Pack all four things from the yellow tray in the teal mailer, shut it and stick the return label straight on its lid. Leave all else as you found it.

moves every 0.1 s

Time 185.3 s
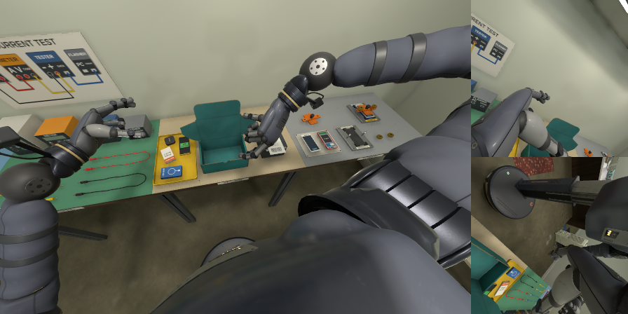C556 R507585325424557531495542410096t515488623i523606624m506606625r490540566l479539560e612522305 L434570326584522550548515413096t515512623i523394624m506394625r490460566l479461560e397614218

R464456519487520532500e509526502
R474458527486523530500e508527501
R483462534486525527500e507529501
R492468538485526523500e507529500
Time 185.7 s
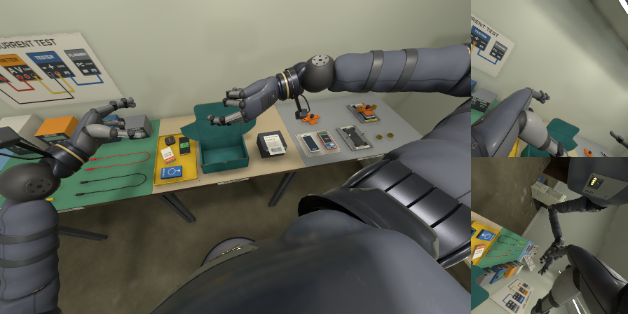C556 R493566335417528548453512412096t515488623i523606624m506606625r490540566l479539560e615532306 L434570326584522550548515413096t515512623i523394624m506394625r490460566l479461560e397614218

R500476541483526519500e505526500
R506484542482526516500e504526500
R511495540481525512500e505528499
R515505535479523508500
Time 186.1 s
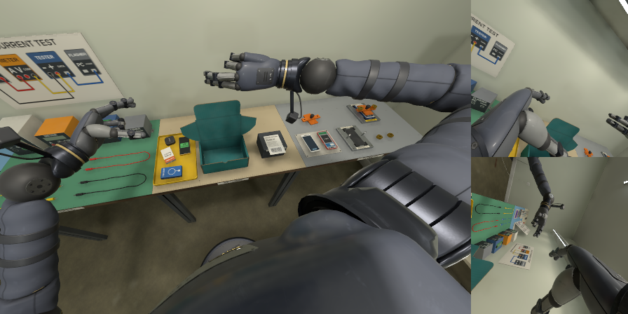C556 R494557353434524571425476438096t515488623i523606624m506606625r490540566l479539560e617542306 L434570326584522550548515413096t515512623i523394624m506394625r490460566l479461560e397614218

R517512530478521505500e504524498
R517519523477519503500e502525497
R516525515476515501500e502524497
R515527508476512500500e501524496
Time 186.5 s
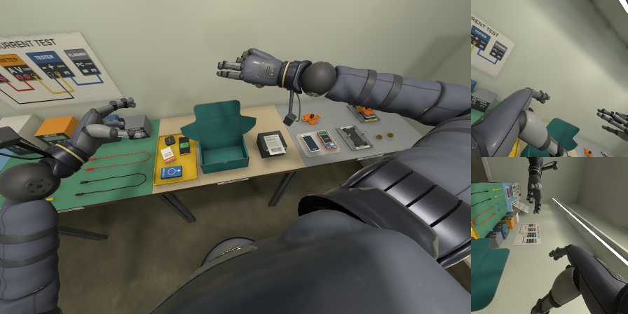C556 R502565365454546576414456475096t515488623i523606624m506606625r490540566l479539560e618552305 L434570326584522550548515413096t515512623i523394624m506394625r490460566l479461560e397614218

R513530501475509498500e500522497
R511529495476506498500e499519497
R509527489477503497500e500518496
R507525485478501497500e500516496
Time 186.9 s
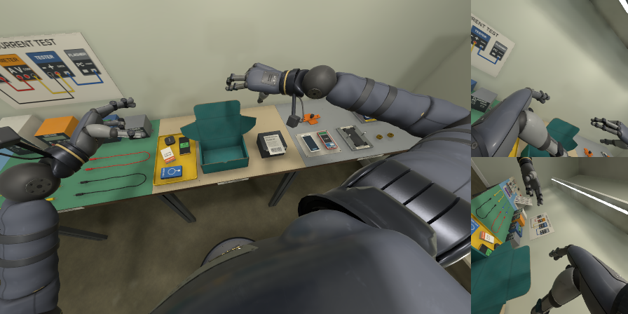C556 R508580363465575556411455503096t515488623i523606624m506606625r490540566l479539560e618561303 L434570326584522550548515413096t515512623i523394624m506394625r490460566l479461560e397614218

R504521481480499498500e498516497
R503518479481497498500e499513497
R502515478483496499500e498512497
R501512478484495499500e500510497
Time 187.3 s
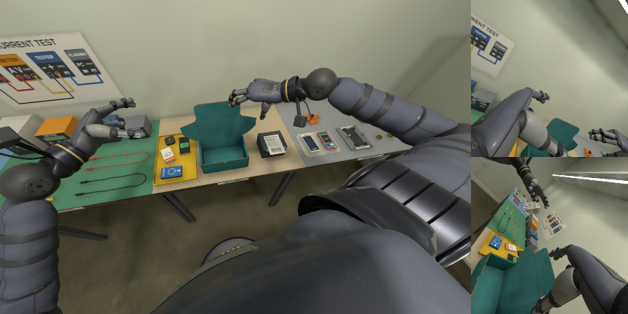C556 R510588354465588532409460512096t515488623i523606624m506606625r490540566l479539560e618567301 L434570326584522550548515413096t515512623i523394624m506394625r490460566l479461560e397614218

R501509479486495500500
R501506481488495500500
R501505483490495500500
R500503486492495500500
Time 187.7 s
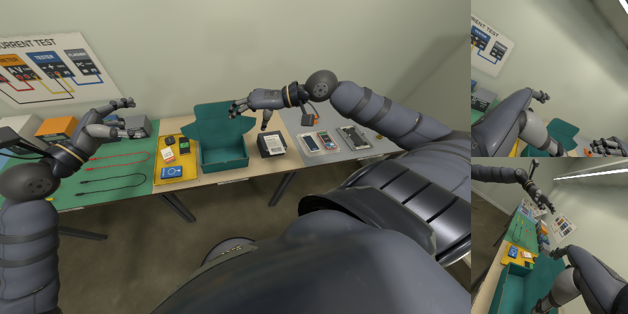C556 R510592345464592513408462512096t515488623i523606624m506606625r490540566l479539560e618571300 L434570326584522550548515413096t515512623i523394624m506394625r490460566l479461560e397614218

R500502489494496500500
R500501493496498501500
R501501495497499501500
hold
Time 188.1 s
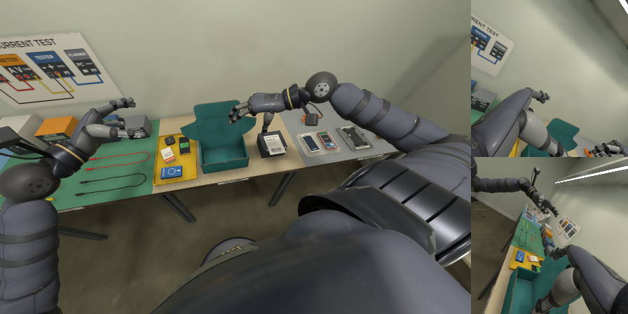C556 R510592341463593505408462511096t515488623i523606624m506606625r490540566l479539560e618573299 L434570326584522550548515413096t515512623i523394624m506394625r490460566l479461560e397614218

R500499500
hold
hold
L493505493501503507500
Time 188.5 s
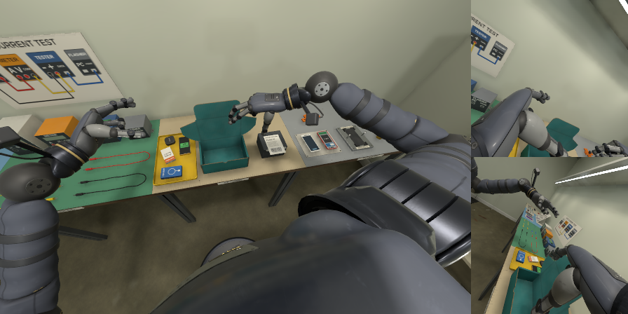C556 R510592341462593505408462511096t515488623i523606624m506606625r490540566l479539560e618572299 L434570326584522550548515413096t515512623i523394624m506394625r490460566l479461560e397614218

L486510486502506514500
L479513480502508520500
L477515478503510522500
L477517477503510523500
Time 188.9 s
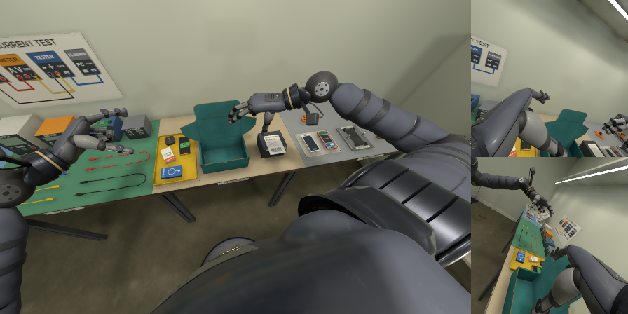C556 R510592341462593505408462511096t515488623i523606624m506606625r490540566l479539560e618572299 L426576319580542542532528410096t515512623i523394624m506394625r490460566l479461560e388606208

L479518477503510524500
L480517477503510525500
L481518477503510525500
L481518476504509524500
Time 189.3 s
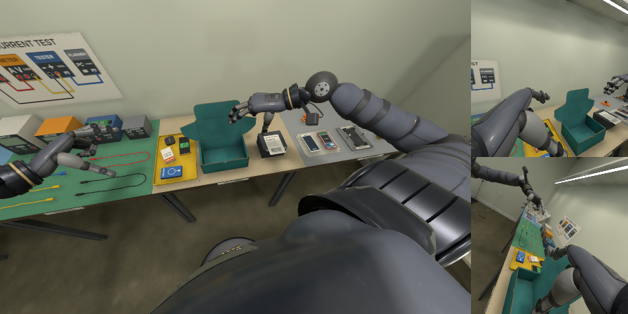C556 R510592341462593505408462511096t515488623i523606624m506606625r490540566l479539560e618572299 L417585308566567534507539408096t515512623i523394624m506394625r490460566l479461560e382599199

L481519476504509524500
L482519476504509524500
L483519476504509524500
L484520476504508524500
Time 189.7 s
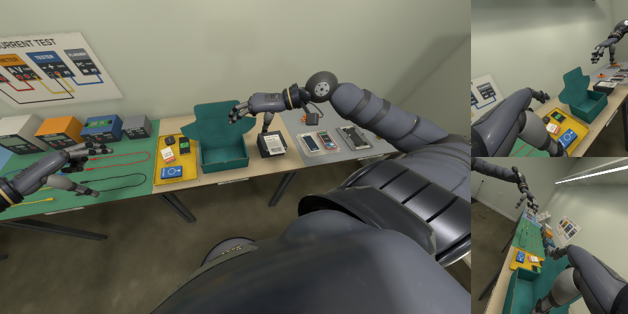C556 R510592341462593505408462511096t515488623i523606624m506606625r490540566l479539560e618572299 L408594298543585531480543412096t515512623i523394624m506394625r490460566l479461560e381593188

L485520477504508524500
L488517480504507520500
L491513485503505515500
L495507492501503509500
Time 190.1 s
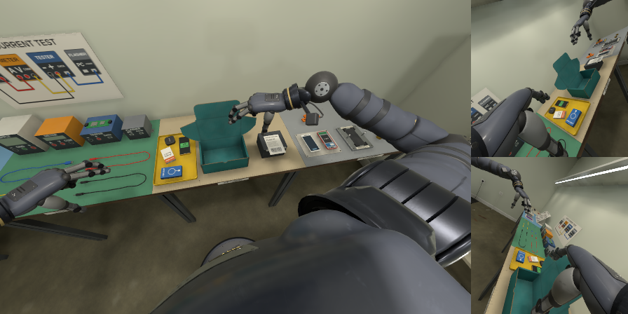C556 R510592341462593505408462511096t515488623i523606624m506606625r490540566l479539560e618572299 L403601290521592533461539417096t515512623i523394624m506394625r490460566l479461560e382590179

L498502497
hold
hold
L500500500 B500500499
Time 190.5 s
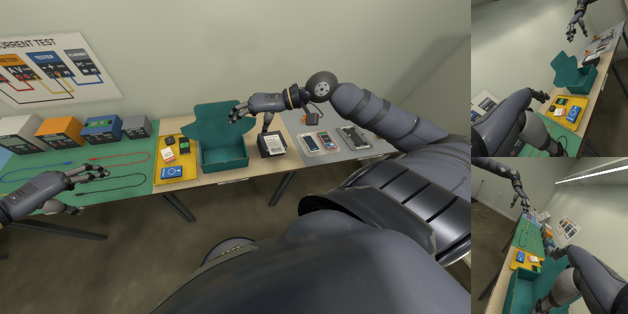C556 R510592341462593505408462511096t515488623i523606624m506606625r490540566l479539560e618572299 L402602289517593533458537417096t515512623i523394624m506394625r490460566l479461560e382589178

B503500490
B507500473
R501501501 L500500502 B512500454
L501501504 B515499442
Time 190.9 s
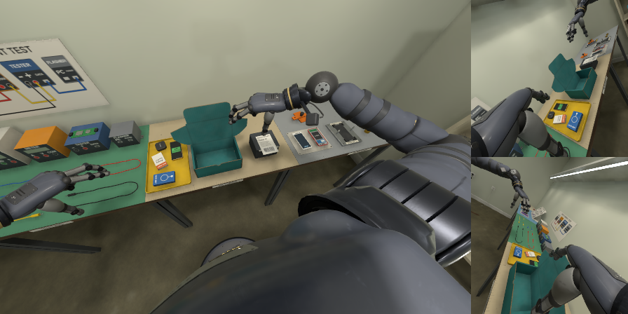C556 R510592341463593505408462511096t515488623i523606624m506606625r490540566l479539560e616573301 L402602289517593533458537417096t515512623i523394624m506394625r490460566l479461560e384589175

B516499438
B515499443
B512499454
B507500471
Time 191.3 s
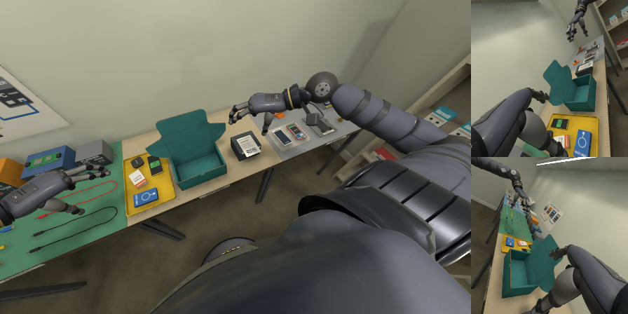C556 R510592341462593504408462512096t515488623i523606624m506606625r490540566l479539560e617573300 L402602289517593533458537417096t515512623i523394624m506394625r490460566l479461560e383589176

L499499498
R499499498 L499499497
hold
hold
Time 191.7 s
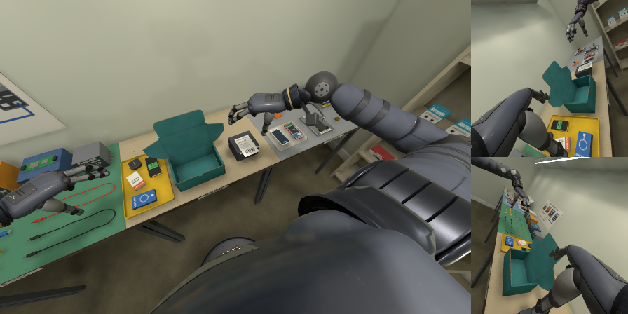C556 R510592341462593505408462511096t515488623i523606624m506606625r490540566l479539560e618573300 L401602289517593533458537417096t515512623i523394624m506394625r490460566l479461560e382589179

hold
hold
hold
hold
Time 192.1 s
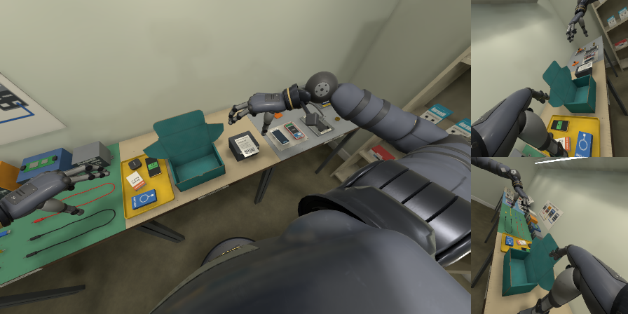C556 R510592341462593505408462511096t515488623i523606624m506606625r490540566l479539560e618573299 L401602289517593533458537417096t515512623i523394624m506394625r490460566l479461560e382589178

R500501499 L500501499
R500505500e500505500 L500505500e500505500
R500512500e500512500 L500512501e500513500
R500520500e500519500 L500520501e500519500
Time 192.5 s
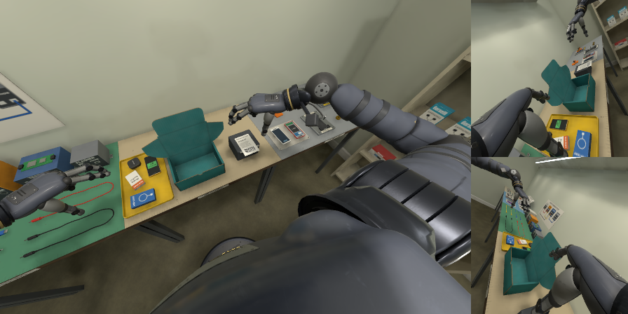C556 R510593341462593505408462511096t515488623i523606624m506606625r490540566l479539560e618572299 L401603289517593533458537417096t515512623i523394624m506394625r490460566l479461560e382588178

R500526500e500523499 L500525500e501523499
R500526500e500524499 L500526499e502524499
R500522500e500522500 L500522500e501522500
R500519500e500520500 L500519500e500520500
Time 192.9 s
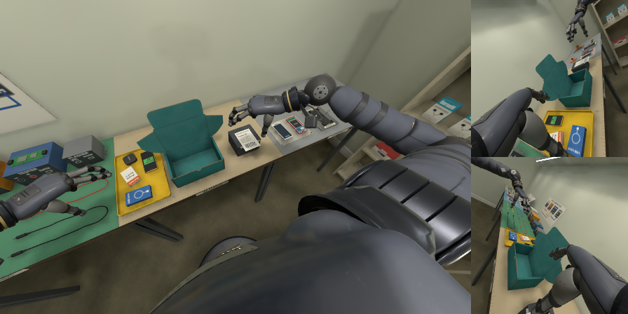C556 R510594341462593505408462511096t515488623i523606624m506606625r490540566l479539560e618572299 L402604289517593533458537417096t515512623i523394624m506394625r490460566l479461560e383589178

R500519500e500519501 L500518500e499519500
R500520500e500521500 L500520500e499520500
R500521500e500522500 L500522500e500521500
R500520500e500521500 L500521500e500521500
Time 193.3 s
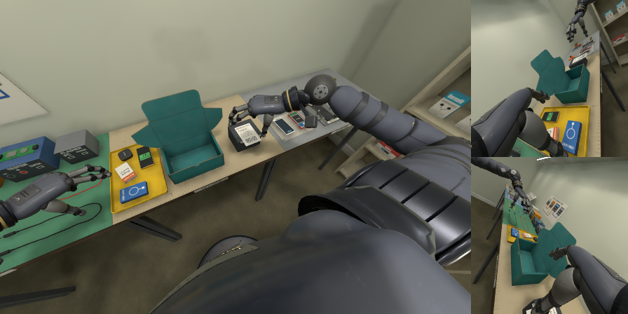C556 R510594341462593505408462511096t515488623i523606624m506606625r490540566l479539560e618572299 L401604289517593533458537417096t515512623i523394624m506394625r490460566l479461560e383589178

R500516500e500518501 L500515500e498519501
R500508500e500511502 L500507500e498511501
hold
hold
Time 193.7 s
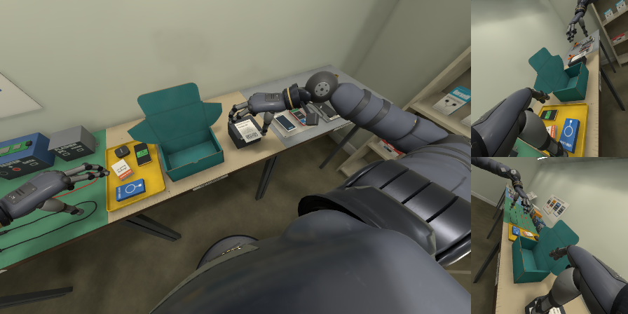C556 R510592341462593505408462511096t515488623i523606624m506606625r490540566l479539560e618573299 L401602289517593533458537417096t515512623i523394624m506394625r490460566l479461560e382589178

hold
hold
L494506514498505502500t500498501i500503501m500502500
L488510530495510505500t500490501i500513501m500510500e488509546
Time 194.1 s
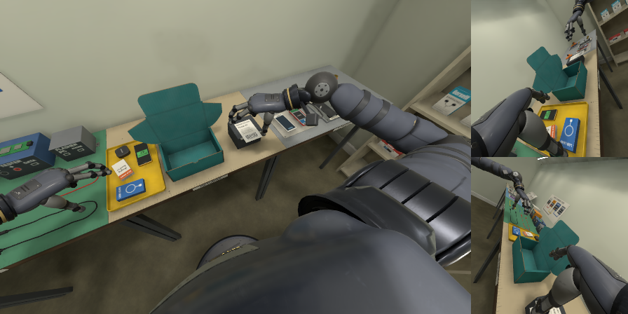C556 R510592341462593505408462511096t515488623i523606624m506606625r490540566l479539560e617573300 L400604293516594530453535419096t515511623i523396625m506395625r490460566l479461560e381589182

L483513543493514507500t500489501i500514501m500512500e494521570
L482515550492517507500t500487501i501511500m500512500e498518580
L482516554492518508500i500501500m500503500r500500499l500500499e500504585
L482516556492519509500t500499500i500501500m500501500
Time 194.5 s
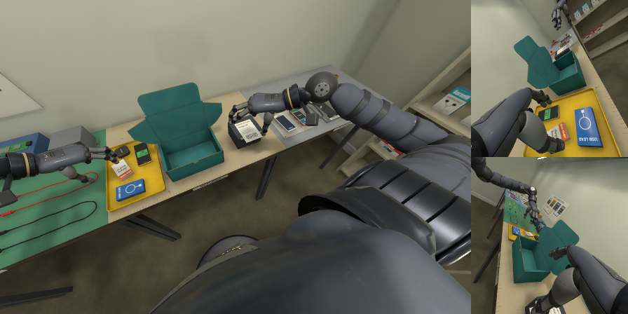C556 R510592341463593505408462512096t515488623i523606624m506606625r490540566l479539560e618573299 L392611313512598515431519430074t515497625i524408626m506407625r490460566l479461560e379595214

L488517557492518509500t500494500i500503500m500504500
L496519557493516508500t500501500i500499500m500501500
L508520555495513507500t500495500i500502500m500503500
L518521551496510505500t500501500i500500499r500500501
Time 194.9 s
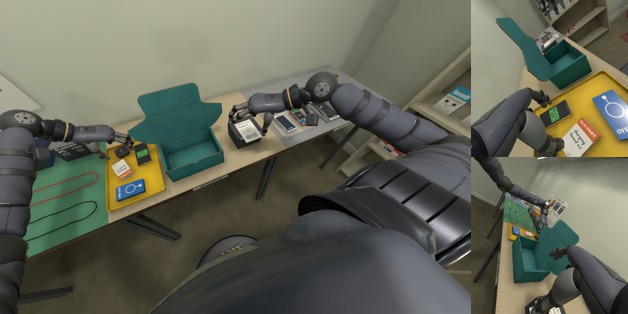C556 R510592341463593505408462512096t515488623i523606624m506606625r490540566l479539560e618573299 L392619336504600503415505447070t515495625i523410626m506409625r490460566l479461559e386587248

L521519541498506504500i500501500
L519514530499503503500
L511509518500501502500
L504504507
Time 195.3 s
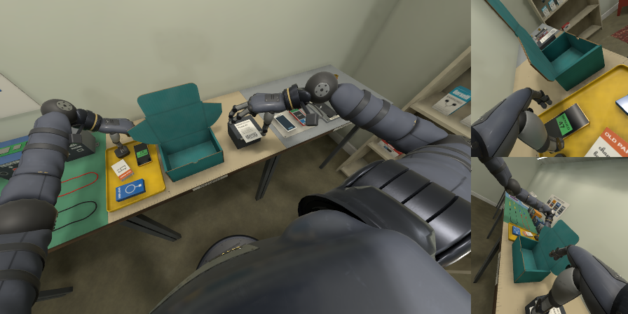C556 R510592341462593505408462511096t515488623i523606624m506606625r490540566l479539560e617573299 L399625348500600500412500452070t515496625i523410626m506410625r490460566l479461559e396582264

hold
hold
L498509498
L497518496500501500500
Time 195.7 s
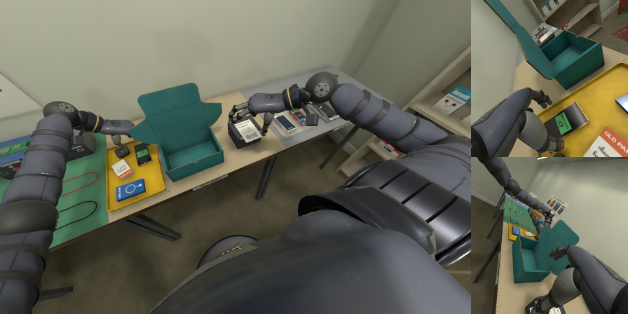C556 R510592341462593505408462511096t515488623i523606624m506606625r490540566l479539560e617573299 L398627347501600500412501452070t515496625i523410626m506410625r490460566l479461559e396583264

L497522496
L498520498
L499518499
L500516499
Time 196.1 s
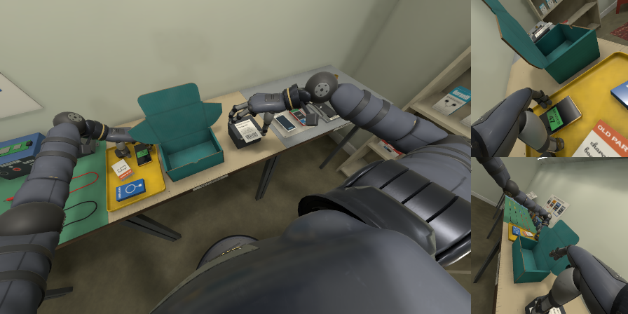C556 R510592341462593505408462511096t515488623i523606624m506606625r490540566l479539560e618573299 L398636346501600500412501453070t515496625i523410626m506410625r490460566l479461559e397585264

L497510498
L494503497
L491500496
L492500496m501500500
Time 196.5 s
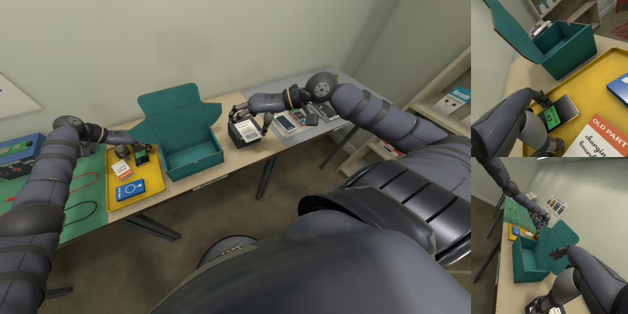C556 R510592341462593505408462511096t515488623i523606624m506606625r490540566l479539560e617573299 L396637345501600500412501453071t515496625i523410626m506410625r490460566l479461559e397586263

L497502498
L503504501
Li500499500m500501500
Lt500494500i500502500m500502500r500500499
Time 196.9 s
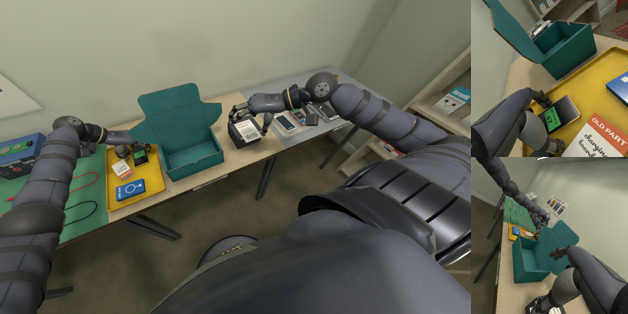C556 R510592341462593505408462511096t515488623i523606624m506606625r490540566l479539560e617573299 L395638345500600501412501452072t515498625i523410626m507412625r490460566l479461559e397586263

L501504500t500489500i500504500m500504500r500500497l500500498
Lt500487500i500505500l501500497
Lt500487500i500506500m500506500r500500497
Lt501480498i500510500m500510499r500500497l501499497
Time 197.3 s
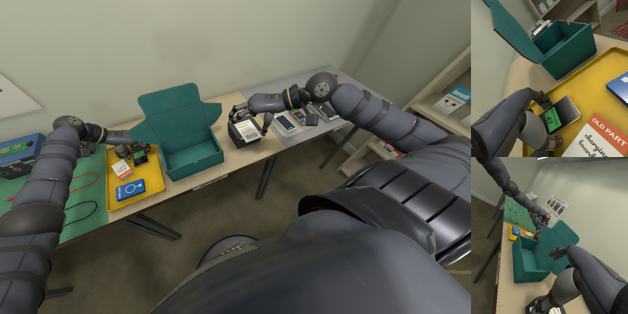C556 R510592341462593505408462511096t515488623i523606624m506606625r490540566l479539560e617573299 L395638345500600500412500452060t515490625i523414626m507415625r490460563l479461557e397585263

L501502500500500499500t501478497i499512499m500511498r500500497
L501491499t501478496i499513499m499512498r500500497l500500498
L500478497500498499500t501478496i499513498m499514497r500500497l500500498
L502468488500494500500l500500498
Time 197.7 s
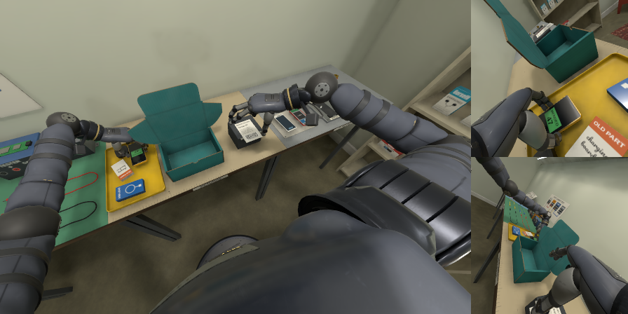C556 R510592341462593504408462512096t515488623i523606624m506606625r490540566l479539560e618573299 L396632344501600500413501450041t515479624i523423625m506423624r491460559l479460553e396586261

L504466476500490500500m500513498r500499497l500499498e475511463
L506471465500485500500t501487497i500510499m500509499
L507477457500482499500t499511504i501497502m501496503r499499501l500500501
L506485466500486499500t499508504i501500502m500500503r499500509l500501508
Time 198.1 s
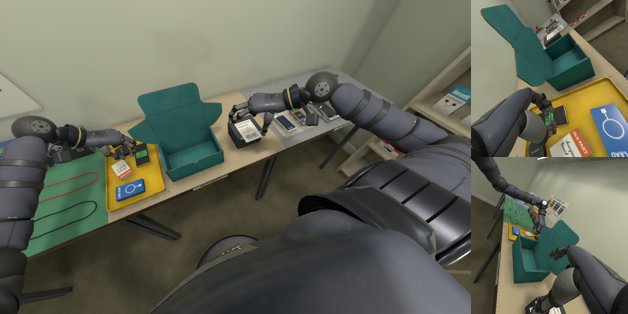C556 R510592341462593505408462511096t515488623i523606624m506606625r490540566l479539560e618573299 L398620329500600501426501433022t516468623i523431625m506431624r490459558l479460553e385592242

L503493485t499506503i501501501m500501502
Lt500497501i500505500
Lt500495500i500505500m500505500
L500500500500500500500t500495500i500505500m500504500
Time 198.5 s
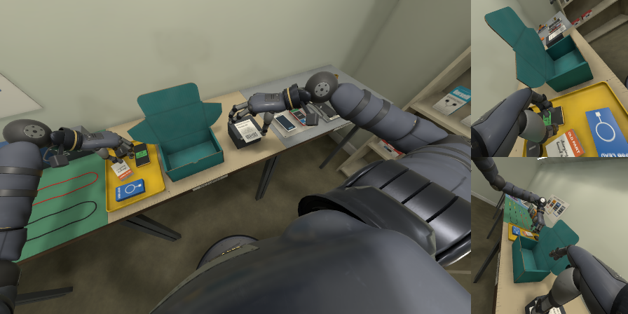C556 R510592341462593505408462512096t515488623i523606624m506606625r490540566l479539560e617573299 L398619327501600501428501431019t515469625i524434625m506434625r490459566l478461560e384593237

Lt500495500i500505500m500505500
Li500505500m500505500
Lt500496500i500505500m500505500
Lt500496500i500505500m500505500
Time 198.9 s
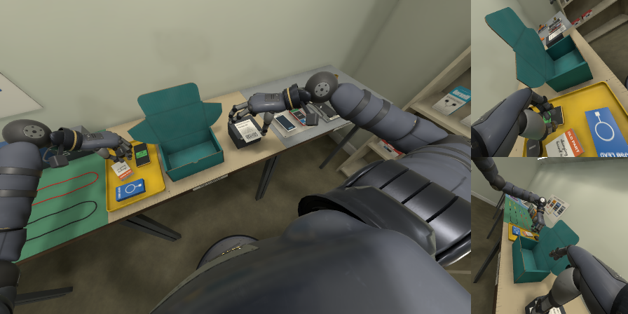C556 R510592341462593505408462511096t515488623i523606624m506606625r490540566l479539560e618573299 L398619327501600501428501431007t515463625i524441626m506441625r490459566l478461560e384593237

Lt500495500i500505500m500505500
Lt500496500i500505500m500505500
L499500500t500505500i500496500m500496500
L495501504500503500500t500516500i500486500m500486500
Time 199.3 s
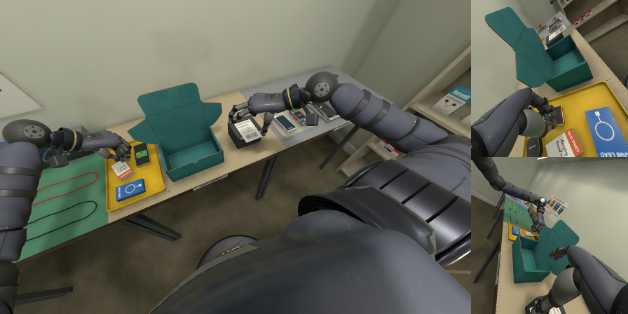C556 R510592341462593505408462511096t515488623i523606624m506606625r490540566l479539560e618573299 L398619328501600501428501431004t515462625i524443626m506443625r490459566l478461560e384593238

L491503508500506500500t500524500i500482500m500479500
L489503510500507500500t500527500i500479500m500476500
L489503510500508500500t499523500i500477500m500478500
L493504512500508500500
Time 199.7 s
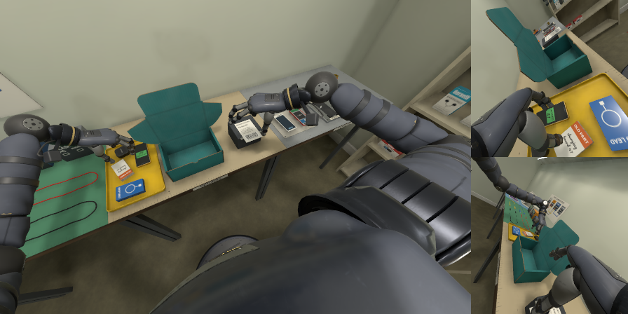C556 R510592341462593505408462511096t515488623i523606624m506606625r490540566l479539560e618573299 L393621332501600500420501439062t515492625i524415626m506414625r490459566l478461560e385590243

L497505515500508500500
L500505518500508500500
L502505519500508501500
L504505518500508501500
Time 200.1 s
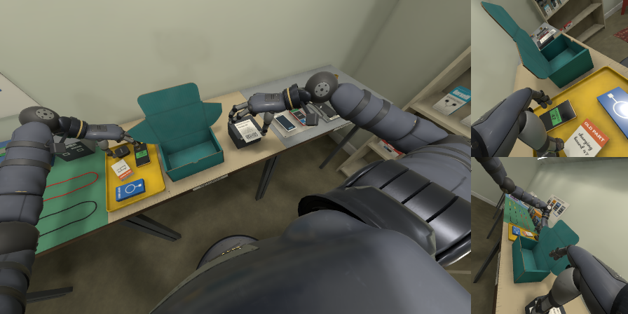C556 R510592341462593505408462511096t515488623i523606624m506606625r490540566l479539560e618573299 L394623339501600500414501449071t514496625i524410626m506411625r490459566l478461560e389586254

L505504516500507500500
L507503513500504500500
L508501510
L509501508501501500500
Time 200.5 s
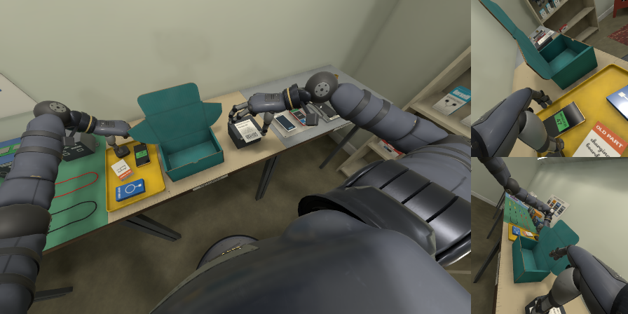C556 R510592341462593505408462511096t515488623i523606624m506606625r490540566l479539560e618573299 L396624344501600500411501454071t514496625i524410626m506411625r490459566l478461560e394582261

L508501507
L505501504500501500500
hold
L500500500
hold
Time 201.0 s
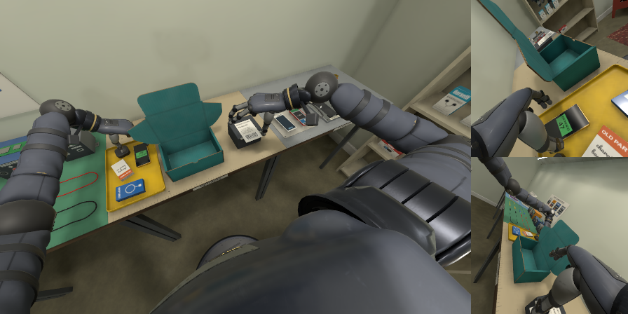C556 R510592341462593505408462511096t515488623i523606624m506606625r490540566l479539560e618573299 L399624346501600500411501455071t514496625i524410626m506411625r490459566l478461560e395582264

L500502500
L499510499
L497519498500501500500
L497522498
